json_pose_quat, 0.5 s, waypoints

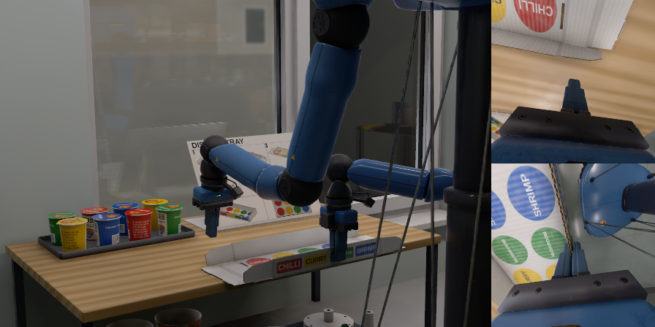R 311 22 845, 1 0 -100, -100 1 -1, 6. L 543 258 895, 14 0 -99, 0 100 0, 0. Base. Camera -1017 1155 1357, 83 -54 -16, -54 -84 -2
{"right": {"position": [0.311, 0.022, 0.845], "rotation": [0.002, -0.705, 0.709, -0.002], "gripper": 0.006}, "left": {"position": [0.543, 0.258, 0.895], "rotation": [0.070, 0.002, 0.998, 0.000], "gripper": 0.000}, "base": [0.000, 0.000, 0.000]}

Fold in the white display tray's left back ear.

{"right": {"position": [0.312, 0.021, 0.845], "rotation": [0.001, -0.705, 0.709, -0.001], "gripper": 0.000}, "left": {"position": [0.517, 0.269, 0.849], "rotation": [0.005, 0.002, 1.000, 0.001]}}
